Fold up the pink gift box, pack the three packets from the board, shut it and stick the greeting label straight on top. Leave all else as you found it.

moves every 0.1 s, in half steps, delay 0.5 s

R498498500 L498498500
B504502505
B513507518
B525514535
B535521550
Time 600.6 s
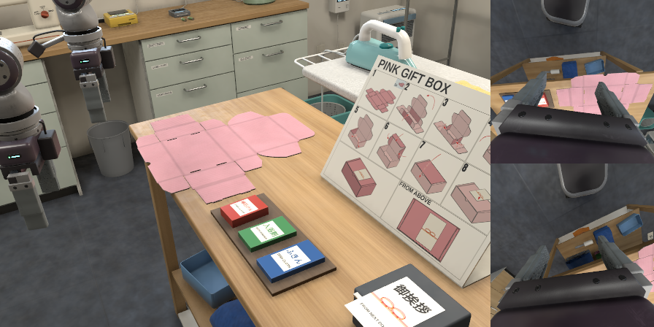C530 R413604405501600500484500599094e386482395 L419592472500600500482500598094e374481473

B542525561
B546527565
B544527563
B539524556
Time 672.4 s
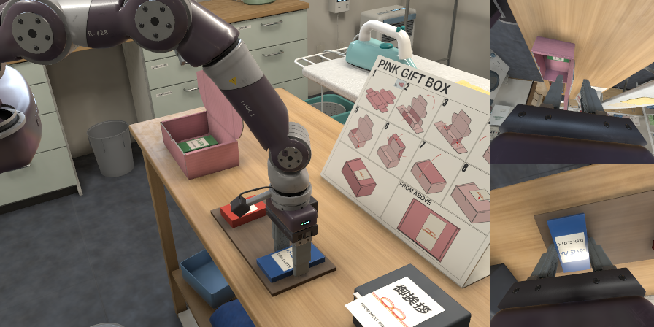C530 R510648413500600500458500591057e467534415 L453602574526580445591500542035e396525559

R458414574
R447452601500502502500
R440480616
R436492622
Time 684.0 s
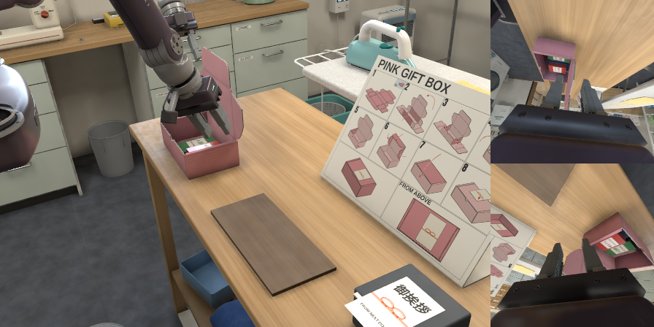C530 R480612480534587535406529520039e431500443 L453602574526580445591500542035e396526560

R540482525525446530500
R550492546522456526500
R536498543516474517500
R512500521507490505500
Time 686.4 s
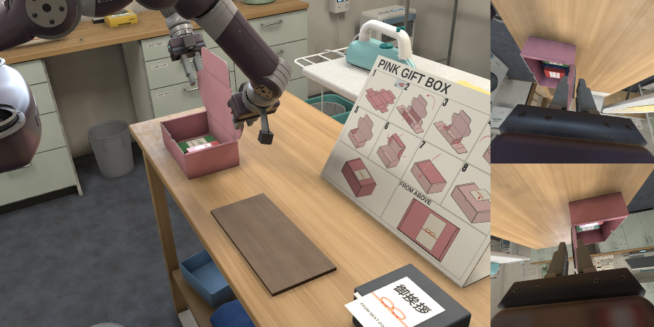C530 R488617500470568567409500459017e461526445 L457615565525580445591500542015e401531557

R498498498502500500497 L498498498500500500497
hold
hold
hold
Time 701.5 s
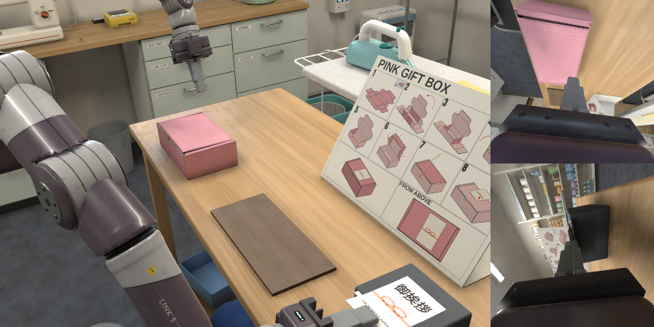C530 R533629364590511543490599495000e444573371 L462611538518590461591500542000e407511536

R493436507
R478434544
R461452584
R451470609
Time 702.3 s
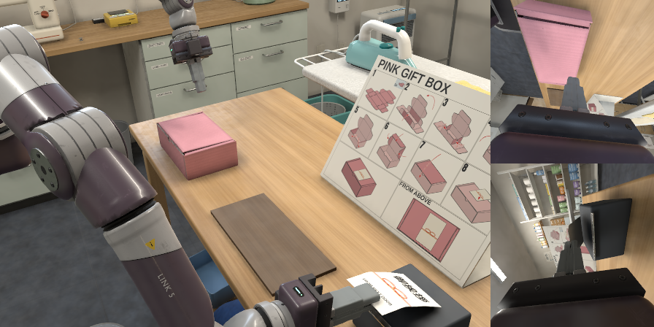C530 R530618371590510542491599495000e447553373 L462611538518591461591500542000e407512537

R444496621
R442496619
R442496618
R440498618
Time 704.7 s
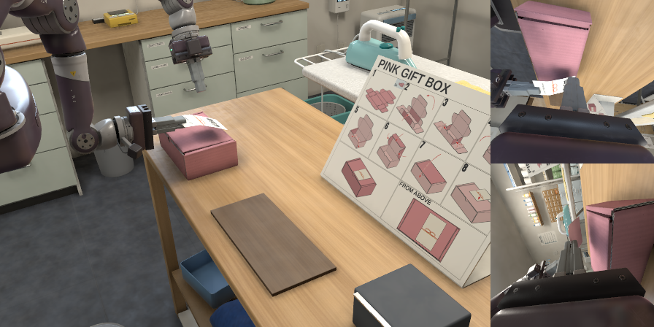C530 R453617512590510543492600495000e399543485 L462611539518590461591500542000e407511536

hold
hold
hold
R502498496
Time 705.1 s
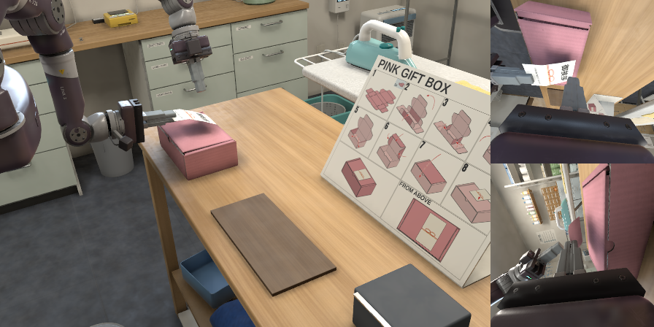C530 R448618520590510543491599495000e394543487 L462611539518590461591500542000e407512536

R501498494
hold
R500498496
hold
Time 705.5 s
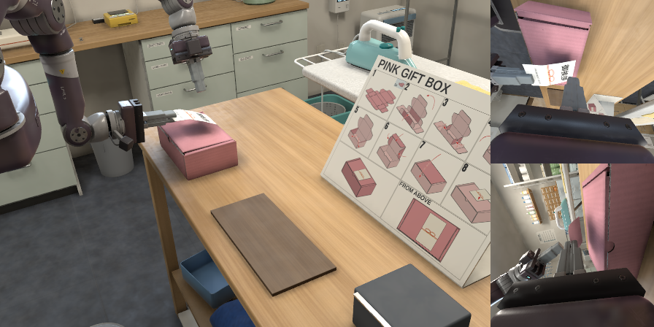C530 R447618520590510543491599495000e394543487 L462611539518590461591500542000e407511536

hold
R498518498500498502500 L502516476500498500500
R498536500498498504500 L506534455500496500500
R500538500 L509540445502496500500
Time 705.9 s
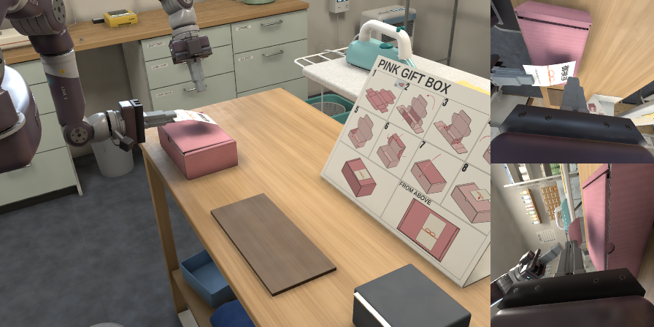C530 R448618519590510543491599495000e394543487 L462611539518590461591500542000e407511536

R500530498 L510540449502496500500
R498516496 L507550463
L504558480
L501548492
R500500498 L500528498
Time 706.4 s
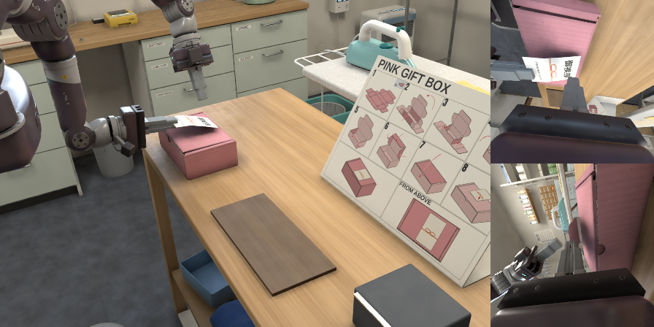C530 R448624520589512544490599494000e394548488 L463617531518591462590500544000e410514533

L498518500
R498498498500500500512 L498514500
L498510498
L498510498
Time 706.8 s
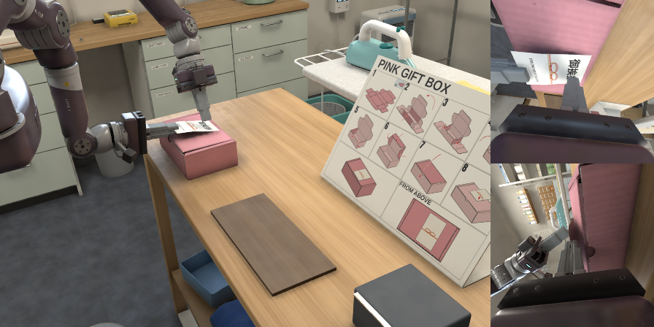C530 R448626520589512544490599494000e394550488 L465627526518591462590500544000e413520531

hold
R498498496500500502500
R484496479492500519500
R470494460483500536500
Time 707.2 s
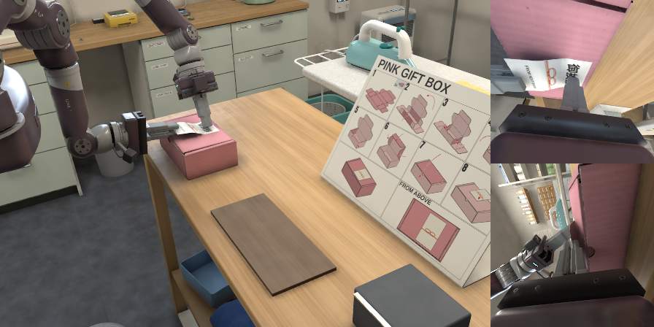C530 R448626520589512544489599494013e394550488 L465631526519591462590500544000e414523531

R481488439483500536500
R504486425488500525500
R525486420493502513500
R537486418 L498502498
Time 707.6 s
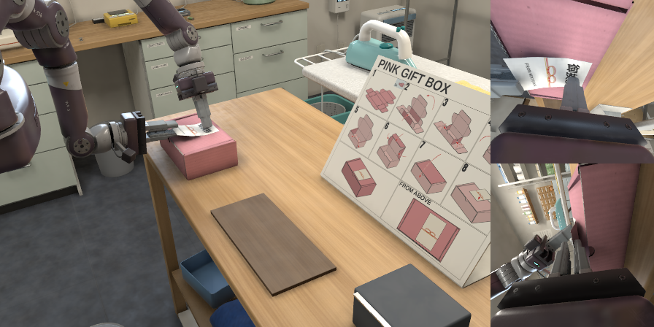C530 R447626519589515544487599493013e394550488 L465631526519591462590500544000e414524531

R539486422 L498486498
R541486422500500498508 L492468495
R542482424 L468474483
R544476426500500498510 L445494473
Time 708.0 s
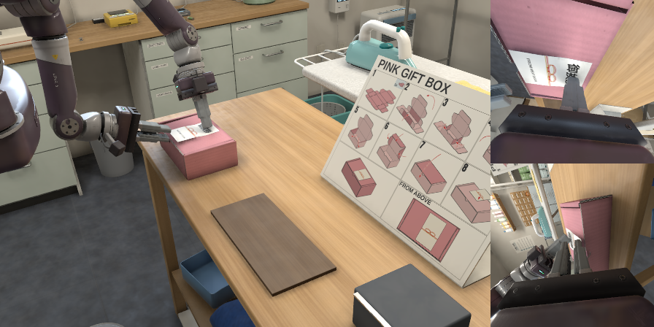C530 R445624506583538542466592483013e395533484 L465631526519591462590500544000e414524532

R548474430 L456512478
R552474431500502500510 L479520490
R552476433 L494522497
R547476440 L498516498
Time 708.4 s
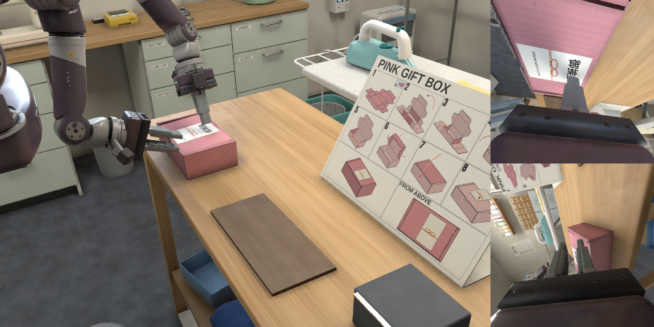C530 R454621489582539541465592482021e407530478 L464627526519591462589500545000e413521531

R527484462 L498508498
R507494485 L498502498
R500498498500500498500 L496484496
L487466493
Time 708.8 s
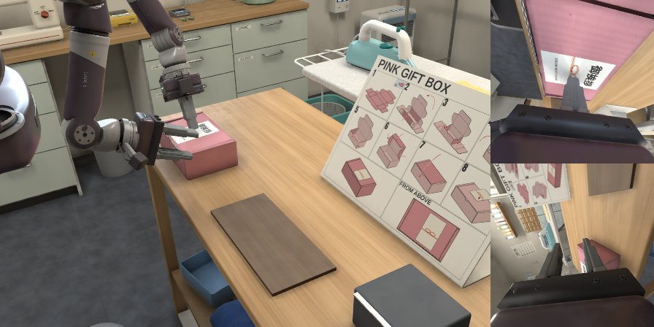C530 R465616474582540541465592482041e425526466 L456630522519591462589500545000e412518530

L467472485
L446494475
L456512478
L477522488
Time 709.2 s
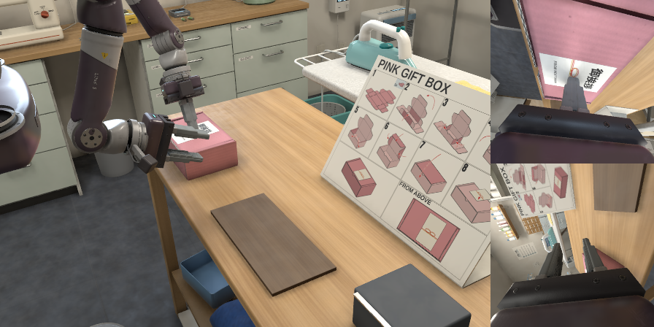C530 R470613468583539541465592482041e435524455 L456630522519591462589500545000e412518530

L492524497
L498518500
hold
L498498500500500500510
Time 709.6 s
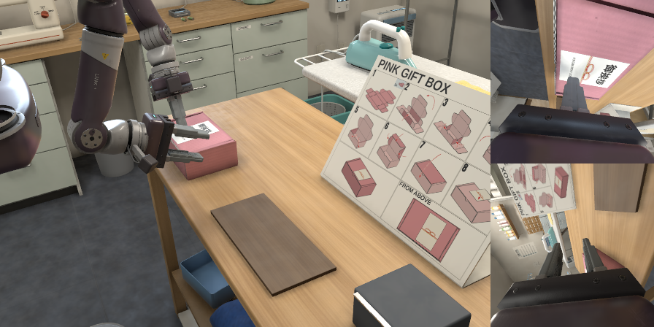C530 R470613468583539541466592482041e435524455 L449627518519591462589500545000e409512529

L497464506500500500507
L494430521500500500513
L486428547
L480444574500500500526
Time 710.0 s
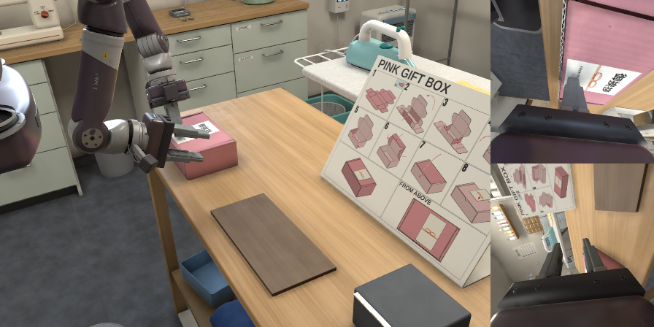C530 R470613468583539541466592482041e435524455 L447631518519591462590500545000e410515529

L480452588
L480456590500500502519
L478456590
L479460582
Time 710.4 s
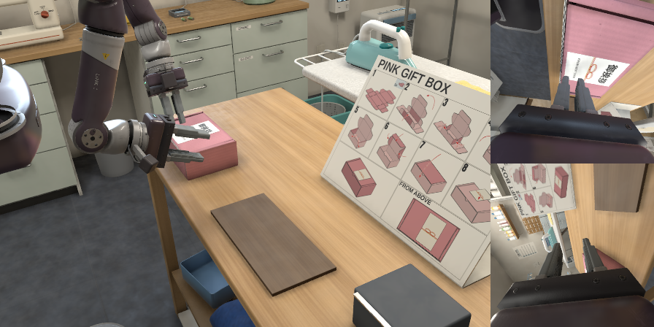C530 R470613468583539541466592482041e435524455 L446621523519591462590500545023e405507531

L486474551
L493490517
hold
hold
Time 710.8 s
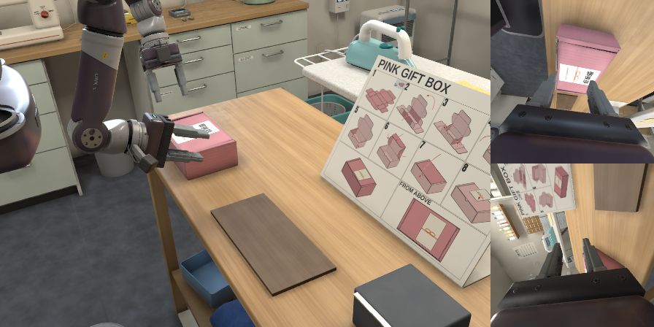C530 R470613468583539541466592482041e435524455 L443612539519590462589500545061e399503538

hold
hold
R498498500 L500496498
hold
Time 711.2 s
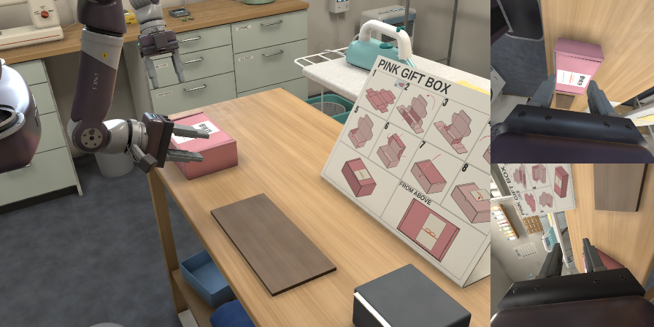C530 R470613468583539541466592482041e435524455 L440608548519590462590500545061e395502543

hold
hold
hold
hold
hold
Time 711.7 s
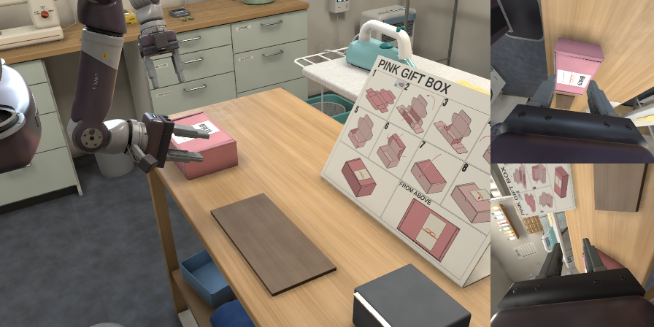C530 R470613468583539541466592482041e435524455 L440608548519591462589500545061e395502543

hold
hold
hold
hold
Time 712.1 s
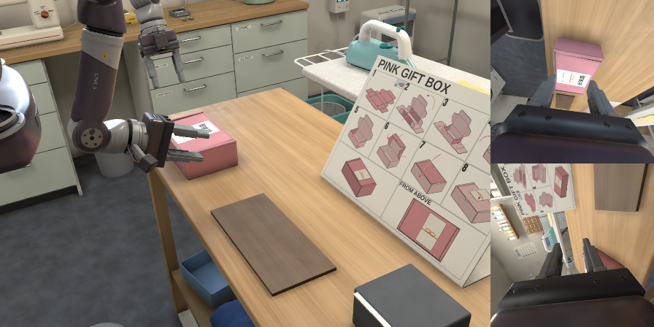C530 R470613468583539541466592482041e435524455 L440608548519591462589500545061e395502543

hold
hold
hold
